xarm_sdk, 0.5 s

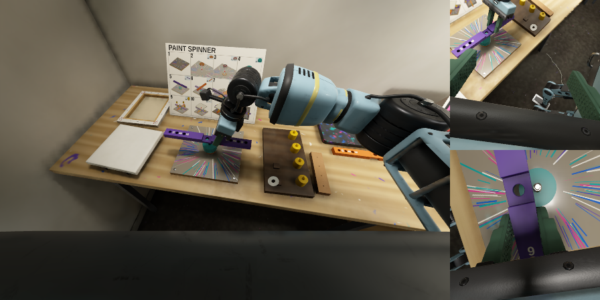R 507 26 114, 5 35 -94, 99 -16 0, 29. L 284 267 425, 31 -75 -58, -92 -38 1, 110. Base. Head 0 53. Camera 162 0 506, 60 0 -80, 0 -100 0
right.set_servo_cartesian([507.2, 26.0, 114.2, -179.8, -20.5, 80.5])
right.set_gripper_position(225)
left.set_servo_cartesian([283.6, 267.5, 425.5, 178.9, -54.2, -66.5])
left.set_gripper_position(850)
base.move(0.0, 0.0, 0.0)
head.move(0.0, 52.9)

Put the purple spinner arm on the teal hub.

right.set_servo_cartesian([528.9, 22.6, 101.0, -180.0, -20.5, 81.0])
right.set_gripper_position(4)
left.set_servo_cartesian([283.9, 267.6, 425.3, 178.9, -54.2, -66.4])
base.move(0.1, 0.1, 0.0)
